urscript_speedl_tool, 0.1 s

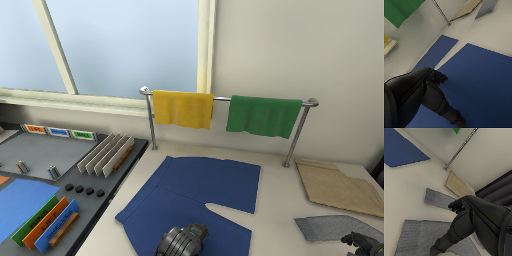R 421 543 216, 0 100 0, 43 0 90, 81, tips 13 -10 103, 18 89 104, 3 90 105, -11 90 102, -24 88 86. L 22 609 272, 0 100 0, -44 0 -90, 81, tips 13 10 103, 18 -89 104, 3 -90 105, -11 -90 102, -24 -88 86. Base. Head 26 32. Camera 1422, 0 52 85, 100 0 0

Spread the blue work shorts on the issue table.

speedl(in_tool([0.000, 0.000, 0.000, 0.00, 0.00, 0.00]), a=5) # right
rq_move(0) # right
set_thumb([0.000, 0.000, 0.000]) # right
set_index([0.000, 0.000, 0.000]) # right
set_middle([0.000, 0.000, 0.000]) # right
set_ring([0.000, 0.000, 0.000]) # right
set_little([0.000, 0.000, 0.000]) # right
speedl(in_tool([0.000, 0.000, 0.000, 0.00, 0.00, 0.00]), a=5) # left
rq_move(0) # left
set_thumb([0.000, 0.000, 0.000]) # left
set_index([0.000, 0.000, 0.000]) # left
set_middle([0.000, 0.000, 0.000]) # left
set_ring([0.000, 0.000, 0.000]) # left
set_little([0.000, 0.000, 0.000]) # left
set_base([0.162, 0.160, 0.53])
set_head([0.00, 0.00])
